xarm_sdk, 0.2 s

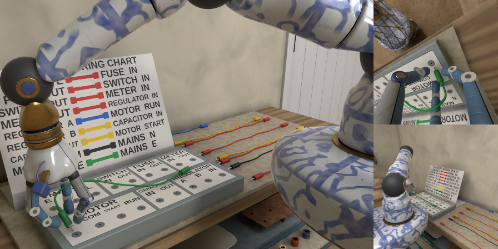R 378 474 88, 1 -14 -99, 86 51 -6, 27, tips 0 -22 146, 18 10 147, -19 11 146. Base. Camera -195 664 461, 73 -60 -34, -63 -77 0
arm.set_servo_cartesian([377.6, 473.7, 88.0, -176.5, 7.2, 121.1])
arm.set_gripper_position(159)
arm.move_thumb(0.0, -21.9, 146.3)
arm.move_index(17.8, 10.2, 146.6)
arm.move_middle(-18.5, 10.8, 146.4)
base.move(0.0, 0.0, 0.0)

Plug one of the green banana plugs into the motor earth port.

arm.set_servo_cartesian([377.5, 473.8, 88.0, -176.5, 7.2, 121.1])
arm.move_thumb(0.0, -22.0, 146.3)
arm.move_index(17.6, 10.3, 145.9)
arm.move_middle(-18.6, 10.9, 146.4)
base.move(-0.2, 0.0, 0.0)
